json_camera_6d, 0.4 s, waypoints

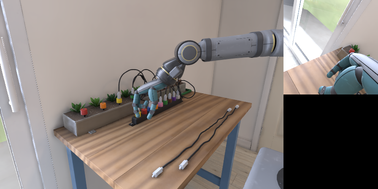R 6 60 504, -9 100 4, -92 -10 38, 13, tips 13 22 105, 13 57 105, 5 37 63. Base. Camera 354, -1 -95 -30
{"arm": {"position": [0.006, 0.060, 0.504], "rotation": [-0.378, -0.002, -0.926, -0.921, -0.099, 0.376], "gripper": 0.013, "thumb": [0.013, 0.022, 0.105], "index": [0.013, 0.057, 0.105], "middle": [0.005, 0.037, 0.063]}, "base": [0.000, 0.000, 0.000]}

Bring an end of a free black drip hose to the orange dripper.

{"arm": {"position": [0.063, 0.148, 0.478], "rotation": [-0.513, -0.478, -0.713, -0.745, -0.165, 0.647], "gripper": 0.013, "thumb": [0.013, 0.022, 0.105], "index": [0.013, 0.058, 0.105], "middle": [0.005, 0.037, 0.063]}, "base": [0.000, 0.000, 0.000]}
